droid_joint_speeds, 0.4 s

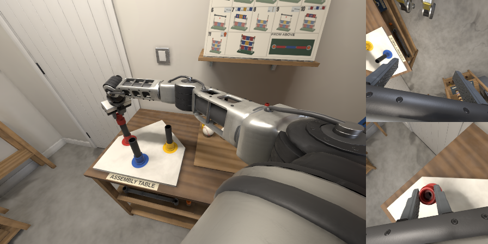R joints 80 19 -83 50 -114 61 30, 694 -158 213, 50 5 -87, 9 -100 0, 28. L joints 160 40 -112 100 -35 107 -122, 292 177 570, 0 0 -100, 0 100 0, 110. Torso joints 484. Base. Head -43 40. Camera 102 -58 586, 56 -52 -64, -68 -73 0

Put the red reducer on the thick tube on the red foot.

[-0.04, -0.01, -0.01, -0.03, -0.01, -0.04, 0.00, 0.83, 0.00, 0.00, 0.00, 0.00, 0.00, 0.00, 0.00, 0.00, 0.000, 0.000, 0.000, 0.000, 0.00, 0.00]
